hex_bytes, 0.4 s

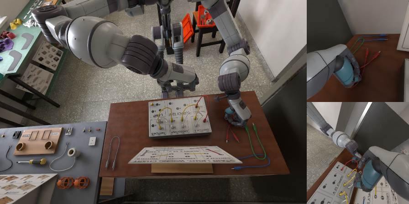R 36 489 325, 0 100 0, 100 0 3, 8, tips 24 38 133, 26 78 135, 9 54 93. L 314 800 284, -13 98 -15, -75 1 67, 0, tips 24 -49 133, 28 -65 135, 9 -55 84. Base. Camera 799, -14 86 49, 99 16 0

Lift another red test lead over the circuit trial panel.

8767FF84B7E47557B0CE07FE7708197E98898038008008008327F1748800800800FFF8008008008008008008017F87D3800800800
